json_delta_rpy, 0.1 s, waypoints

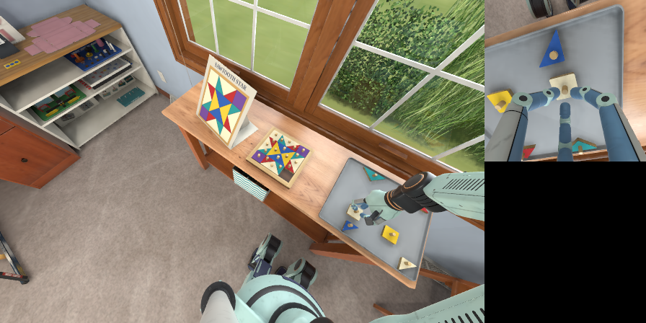R 392 -52 51, 0 0 -100, 71 70 -1, 20, tips 0 -18 146, 15 9 146, -16 9 146. Base. Camera 32 247 689, 35 27 -90, 60 -80 0

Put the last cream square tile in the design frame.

{"arm": {"position": {"x": 0.0, "y": 0.0, "z": -9.0}, "thumb": {"thumb_x": 0.0, "thumb_y": -0.2, "thumb_z": 0.1}, "index": {"index_x": 0.2, "index_y": 0.0, "index_z": -0.4}, "middle": {"middle_x": -0.1, "middle_y": 0.0, "middle_z": 0.0}}, "base": {"forward": 0.2, "left": 0.2, "turn_left": 0.0}}
